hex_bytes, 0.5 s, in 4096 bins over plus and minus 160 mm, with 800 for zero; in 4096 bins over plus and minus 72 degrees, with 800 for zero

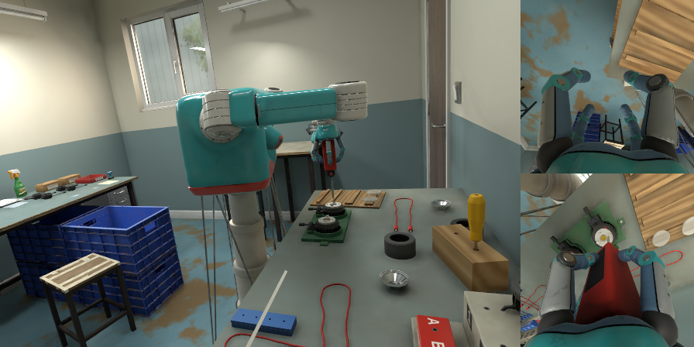R 214 241 1107, 1 100 -3, 98 -1 -17, 35, tips 0 -24 122, 28 0 122, 0 24 122, -20 0 121. L 246 302 1451, -1 100 0, 56 1 -83, 64, tips 0 39 123, 39 0 123, 0 -38 123, -39 0 123. Base. Camera 453, -3 23 97, 99 13 0

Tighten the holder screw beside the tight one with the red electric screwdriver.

6597A176D7FF8007D7D758008008008008008008008008008008008008008008008008008007DE800800800800800800800800800800800800800800800
